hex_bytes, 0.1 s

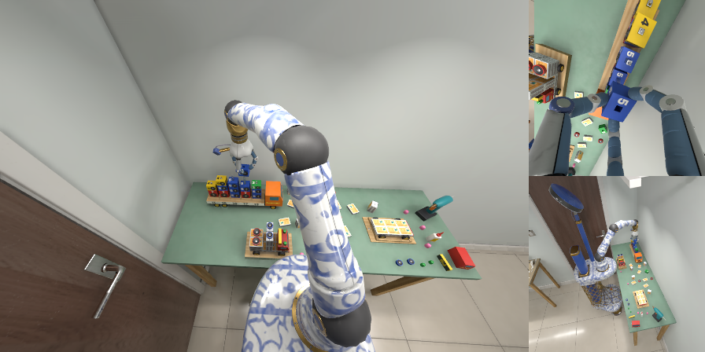R -89 538 519, 0 100 0, 19 0 98, 38, tips 0 -22 143, 27 11 145, -27 10 145. Base. Camera 799, 0 75 66, 100 0 0

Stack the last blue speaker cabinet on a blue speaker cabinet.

8017FE82A800800800D63800800800800800800800800800800800800
